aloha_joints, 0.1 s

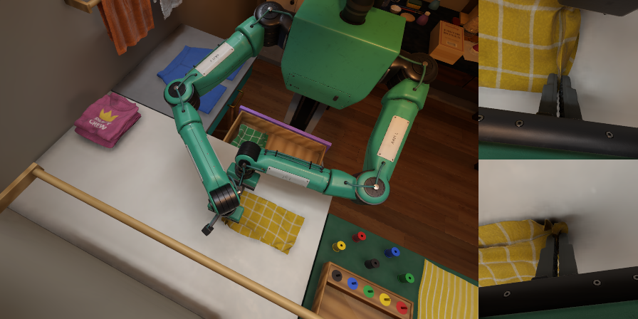R joints 71 25 -83 77 -100 87 51, 647 -113 794, -10 4 -99, 1 -100 -4, 4. L joints 69 2 -89 87 58 -90 84, 544 -113 795, 20 3 -98, -1 -100 -3, 4. Torso joints 595. Base. Camera 896 -35 1664, -48 -14 -87, -42 90 9
[1.212, 0.043, -1.553, 1.515, 1.009, -1.563, 1.464, 0.04, 1.247, 0.431, -1.449, 1.344, -1.749, 1.518, 0.888, 0.03, 0.595, 0.000, 0.000, 0.000]

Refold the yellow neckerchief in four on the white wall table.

[1.210, 0.046, -1.555, 1.515, 1.011, -1.564, 1.462, 0.06, 1.245, 0.424, -1.450, 1.333, -1.744, 1.520, 0.884, 0.05, 0.595, 0.000, 0.000, 0.000]
